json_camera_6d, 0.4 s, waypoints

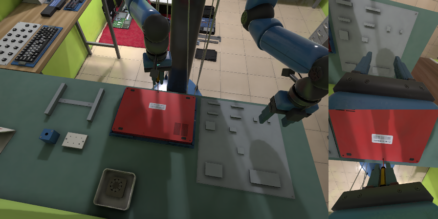R -26 -116 684, -1 52 86, -99 9 -7, 18. L 359 35 566, -1 52 85, 99 14 -7, 63. Base. Camera 633, 2 -52 -86
{"right": {"position": [-0.026, -0.116, 0.684], "rotation": [0.111, 0.852, -0.511, -0.994, 0.088, -0.068], "gripper": 0.018}, "left": {"position": [0.359, 0.035, 0.566], "rotation": [0.157, -0.843, 0.514, 0.987, 0.141, -0.071], "gripper": 0.063}, "base": [0.000, 0.000, 0.000]}

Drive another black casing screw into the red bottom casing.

{"right": {"position": [-0.026, -0.114, 0.687], "rotation": [0.111, 0.853, -0.511, -0.994, 0.089, -0.068], "gripper": 0.000}, "left": {"position": [0.359, 0.035, 0.566], "rotation": [0.148, -0.847, 0.511, 0.989, 0.136, -0.061], "gripper": 0.063}, "base": [0.000, 0.000, 0.000]}
